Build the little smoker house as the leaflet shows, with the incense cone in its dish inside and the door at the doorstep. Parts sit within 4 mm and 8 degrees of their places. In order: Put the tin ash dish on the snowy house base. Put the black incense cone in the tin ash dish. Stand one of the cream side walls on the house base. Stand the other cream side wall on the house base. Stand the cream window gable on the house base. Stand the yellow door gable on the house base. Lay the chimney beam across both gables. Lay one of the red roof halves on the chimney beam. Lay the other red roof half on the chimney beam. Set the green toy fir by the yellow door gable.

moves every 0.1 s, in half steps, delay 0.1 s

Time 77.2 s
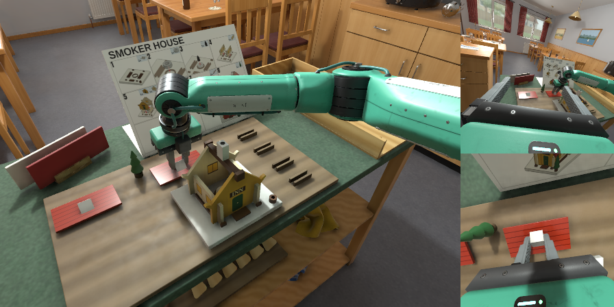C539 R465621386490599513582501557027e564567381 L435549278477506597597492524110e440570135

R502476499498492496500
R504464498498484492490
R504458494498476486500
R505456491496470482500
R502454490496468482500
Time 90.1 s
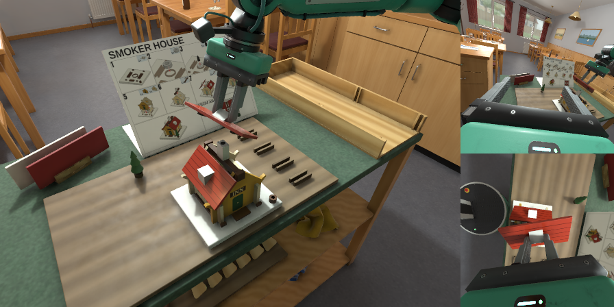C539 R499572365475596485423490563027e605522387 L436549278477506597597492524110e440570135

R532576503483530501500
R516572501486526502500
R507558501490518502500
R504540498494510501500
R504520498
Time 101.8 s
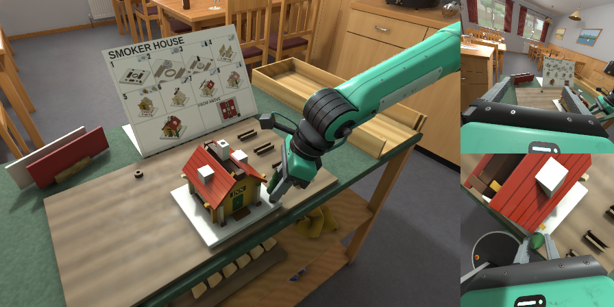C539 R523614356464593502508501600030e627535385 L436549278477506597597492524110e440570135

hold
hold
R504496498
R504494500
hold
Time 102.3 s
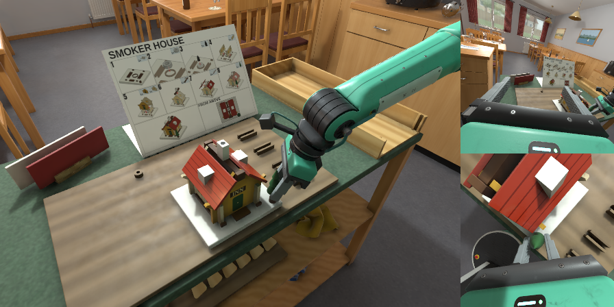C539 R523614355464593502508501600030e627535385 L436549278477506597597492524110e440570135

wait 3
R502500499
R502502499
R502504499
R502508499
R502510499
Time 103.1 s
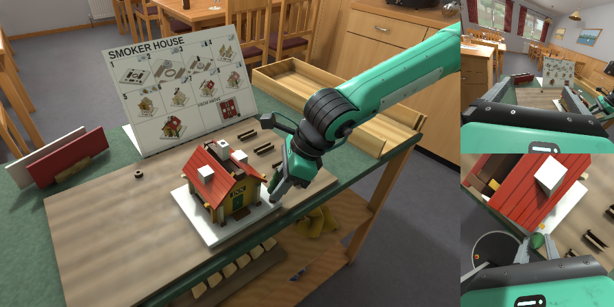C539 R524614356464593502508501600030e627535384 L436549278477506597597492524110e440570135

R502510499
R501508497
R501506497
hold
hold
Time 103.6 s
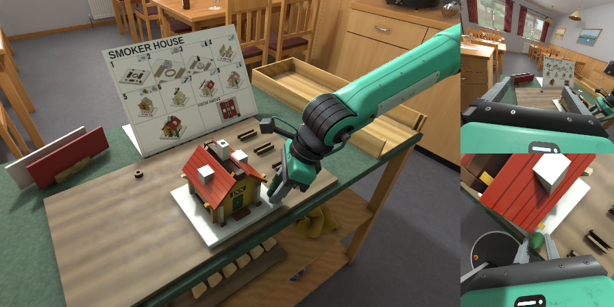C539 R523617356464593502508501600030e627536385 L436549278477506597597492524110e440570135

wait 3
R503500496
hold
hold
R501498497500500500511
hold
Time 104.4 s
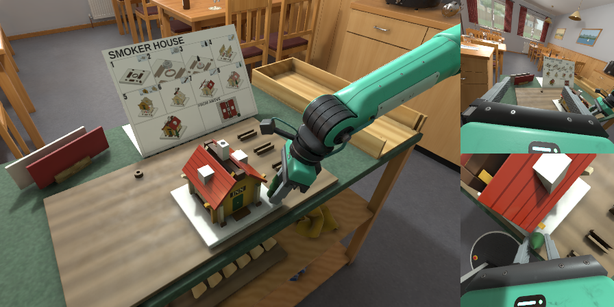C539 R524617356463593502508501600030e627537385 L436549278477506597597492524110e440570135

R501498497
hold
R506486499500500500529
R517462499
R529438495
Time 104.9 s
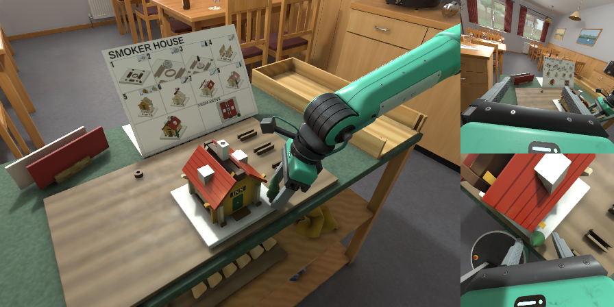C539 R524615355464593502508501600069e627536385 L435549278477506597597492524110e440570135

R542420491
R554416488
R565422483
R562436482
R551448487
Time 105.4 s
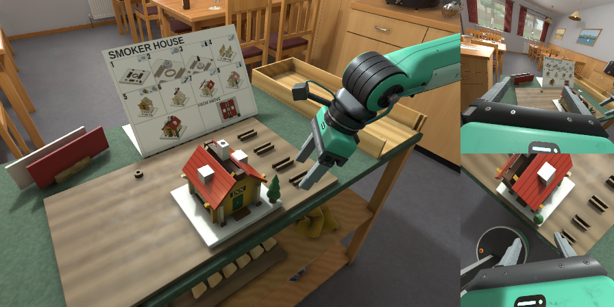C539 R538596353463593503508501600070e645536377 L436549278477506597597492524110e440570135

R532466494499500498500
hold
hold
R502500499
hold
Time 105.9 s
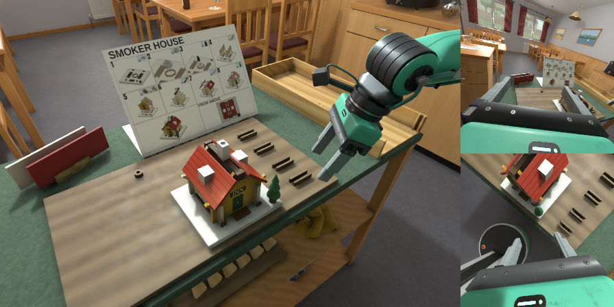C539 R543590352464593502508501600070e653539372 L435549278477506597597492524110e440570135

hold
hold
hold
hold
hold
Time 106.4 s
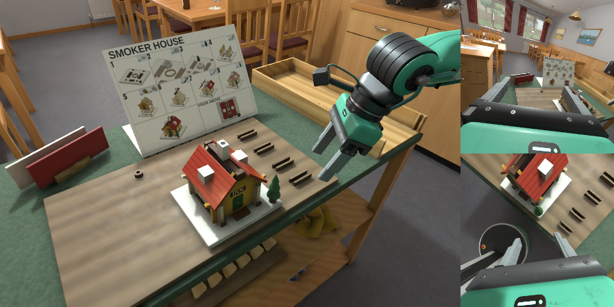C539 R543590352464593502508501600070e654539372 L436549278477506597597492524110e440570135

hold
hold
hold
hold
hold
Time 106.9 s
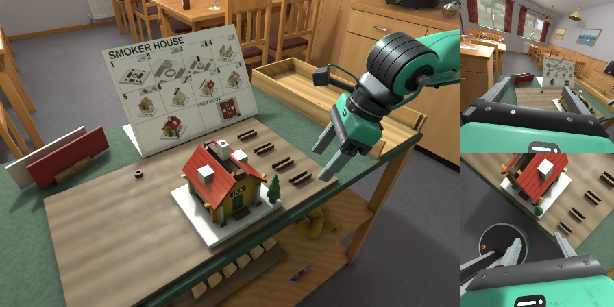C539 R543590352464593502508501600070e654539372 L436549278477506597597492524110e440570135

done
